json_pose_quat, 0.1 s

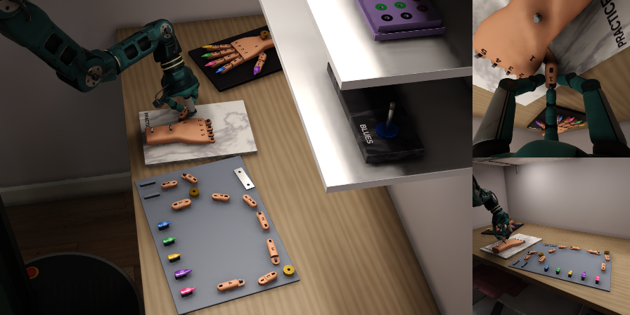R 455 252 50, 17 15 -97, -29 95 9, 22, tips 0 -20 152, 16 10 152, -16 9 151. Base. Camera 336 -1238 1389, 12 69 -72, 99 -16 0
{"arm": {"position": [0.455, 0.252, 0.050], "rotation": [0.098, -0.142, 0.983, 0.062], "gripper": 0.022, "thumb": [0.000, -0.020, 0.152], "index": [0.016, 0.010, 0.152], "middle": [-0.016, 0.009, 0.151]}, "base": [0.000, 0.000, 0.000]}

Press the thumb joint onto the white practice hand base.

{"arm": {"position": [0.455, 0.252, 0.048], "gripper": 0.007, "thumb": [0.000, -0.017, 0.151], "index": [0.013, 0.005, 0.150], "middle": [-0.016, 0.009, 0.150]}}
